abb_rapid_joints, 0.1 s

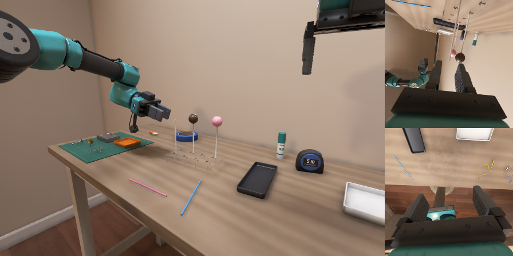R joints -12 24 89 -21 73 19, 616 -269 298, 0 0 -100, 0 -100 0, 94. L joints 5 58 44 50 87 77, 790 186 169, 0 -94 -34, 100 -1 0, 30. Camera 250 -199 280, 87 44 -24, 45 -89 -1
T_ROB_R: MoveAbsJ [-11.7,24.0,88.7,-20.6,72.6,18.9], vmax, fine, tool0;
T_ROB_R: g_MoveTo 94.0;
T_ROB_L: MoveAbsJ [5.4,58.3,43.7,50.0,86.7,77.1], vmax, fine, tool0;
T_ROB_L: g_MoveTo 30.5;

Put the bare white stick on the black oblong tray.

T_ROB_L: MoveAbsJ [5.3,58.5,44.1,50.0,86.2,76.7], vmax, fine, tool0;
